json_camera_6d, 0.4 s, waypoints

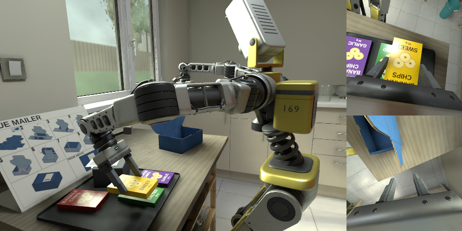R 86 -97 1334, 9 98 16, -80 -3 59, 46. L -129 200 632, 56 83 -2, -33 19 -93, 82. Base. Camera 403, -3 -98 -20
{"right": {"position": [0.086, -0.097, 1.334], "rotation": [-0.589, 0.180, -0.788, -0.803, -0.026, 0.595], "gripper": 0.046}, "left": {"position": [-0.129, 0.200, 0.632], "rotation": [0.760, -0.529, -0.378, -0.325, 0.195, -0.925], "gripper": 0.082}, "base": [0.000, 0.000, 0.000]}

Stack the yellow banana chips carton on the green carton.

{"right": {"position": [0.086, -0.097, 1.334], "rotation": [-0.589, 0.180, -0.788, -0.804, -0.027, 0.595], "gripper": 0.046}, "left": {"position": [-0.128, 0.197, 0.635], "rotation": [0.758, -0.536, -0.372, -0.317, 0.196, -0.928], "gripper": 0.070}, "base": [0.000, 0.000, 0.000]}
